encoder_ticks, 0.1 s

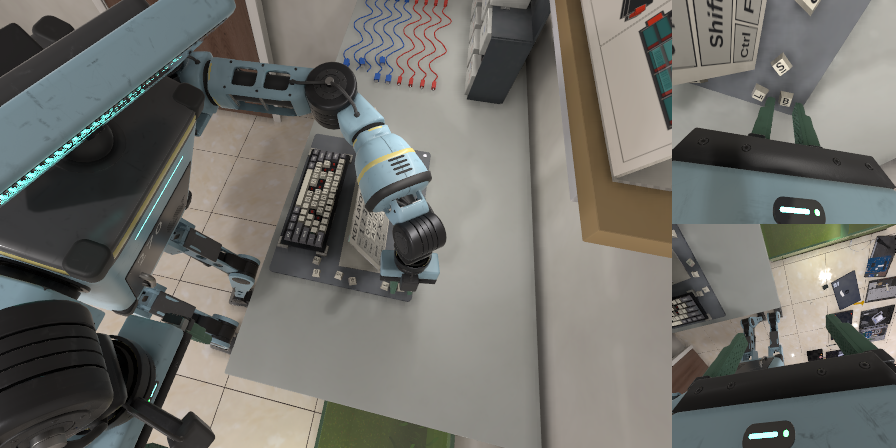R joints 19 136 36 120 141 -85 46, 344 -262 335, 0 0 -100, 0 -100 0, 110. L joints 120 8 -110 63 106 -67 150, 607 25 28, 3 -14 -99, 99 16 1, 26. Torso joints 414. Base. Camera 530 -233 770, -12 46 -88, 97 24 -1
2267,3598,2463,3408,3656,1077,2569,110,3411,2142,799,2762,3258,1280,3754,26,414,0,0,2048

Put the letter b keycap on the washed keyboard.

2267,3598,2463,3408,3656,1077,2569,110,3408,2142,798,2762,3257,1282,3754,9,414,0,0,2048
